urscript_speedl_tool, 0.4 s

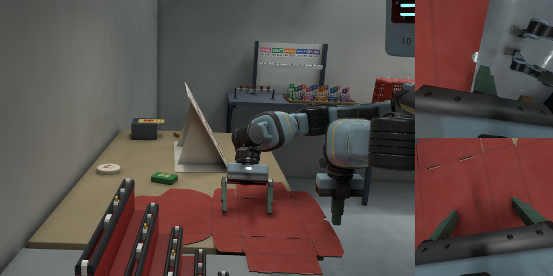R 124 465 1100, -2 82 -58, -100 -1 1, 110. L 357 471 1063, 3 100 1, 100 -3 -1, 0. Base. Camera 484, 1 24 97, 100 -4 0

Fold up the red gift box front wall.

speedl(in_tool([-0.017, 0.000, 0.042, 0.00, 0.00, 0.00]), a=5) # right
rq_move(0) # right
speedl(in_tool([-0.001, -0.031, 0.012, 0.00, 0.00, 0.00]), a=5) # left
rq_move(255) # left
set_base([0.000, 0.000, 0.000])
